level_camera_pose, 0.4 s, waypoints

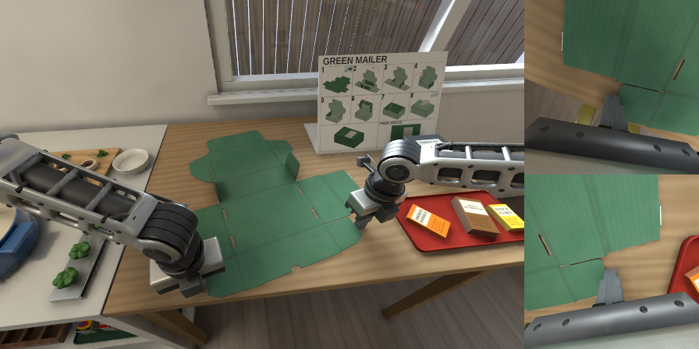R 244 461 277, 1 100 0, 94 -1 35, 0. L -124 461 140, -1 100 0, 94 1 35, 0. Base. Head -7 46. Camera 473, 0 72 70, 100 0 0
R561615319501600500594499535000 L469615285499600500594501535000 B500500500 E500500

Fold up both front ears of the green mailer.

R559608319500600500594500535000 L471608286500600500594500535000
